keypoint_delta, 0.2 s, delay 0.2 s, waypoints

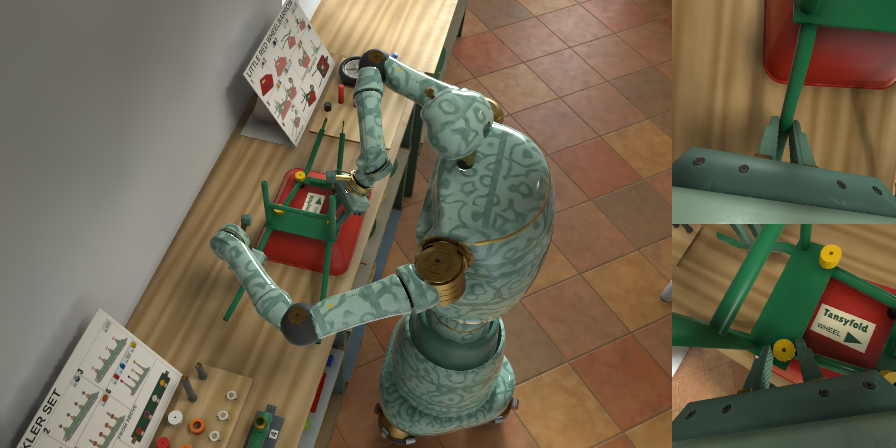R -5 1433 1074, -50 85 -20, -38 -1 93, 33. L -218 1494 967, 15 94 31, 90 0 -43, 15. Base. Camera 2391, 0 80 59, 100 0 0

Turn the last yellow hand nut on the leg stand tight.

R480500528558498464516499433 L500500500487499506514499494 B500500500
